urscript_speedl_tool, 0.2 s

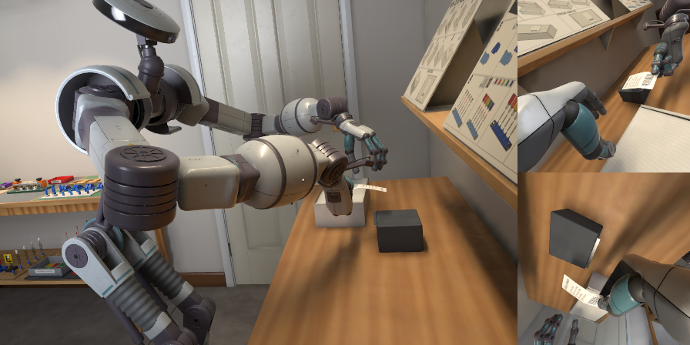R 205 346 1135, 34 7 94, -11 99 -3, 0, tips 21 51 152, 25 66 154, 8 55 79. L 307 341 1341, 6 97 -23, -61 22 76, 62, tips 21 -17 153, 30 -99 155, 6 -99 154. Base. Camera 495, -3 23 97, 99 13 0

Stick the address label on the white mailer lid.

speedl(in_tool([-0.135, -0.041, 0.187, -0.22, 0.13, 0.34]), a=5) # right
rq_move(254) # right
set_thumb([0.000, 0.000, 0.000]) # right
set_index([0.000, 0.000, 0.000]) # right
set_middle([0.000, 0.000, 0.000]) # right
speedl(in_tool([0.000, 0.000, 0.000, 0.00, 0.00, 0.00]), a=5) # left
rq_move(121) # left
set_thumb([0.000, 0.000, 0.000]) # left
set_index([0.000, 0.000, 0.000]) # left
set_middle([0.000, 0.000, 0.000]) # left
set_base([0.000, 0.000, 0.00])
